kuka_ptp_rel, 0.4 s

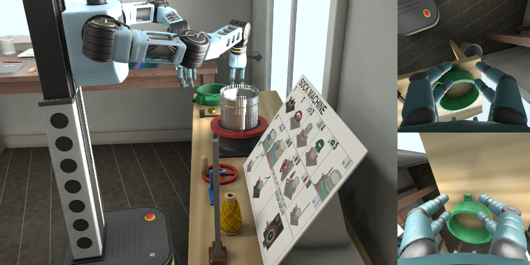R joints 75 -12 -72 43 -108 80 -21, 541 131 840, 3 26 -96, -30 -92 -26, 52, tips 19 -34 131, 19 34 131, -19 34 131, -19 -34 131. L joints 86 52 -98 135 -108 96 154, 354 189 841, 13 23 -96, 31 91 26, 41, tips 19 29 131, 19 -29 131, -19 -29 131, -19 29 131. Torso joints 619. Base. Camera 179 -1334 1321, 12 90 -42, 99 -15 -4

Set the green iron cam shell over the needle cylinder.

R: PTP_REL {A1 -0.53, A2 0.27, A3 -0.25, A4 0.27, A5 -0.22, A6 -0.40, A7 0.23}
R: GRIP(51.6)
L: PTP_REL {A1 -0.52, A2 -0.40, A3 -0.46, A4 -0.54, A5 -0.80, A6 -0.50, A7 -0.21}
L: GRIP(41.5)
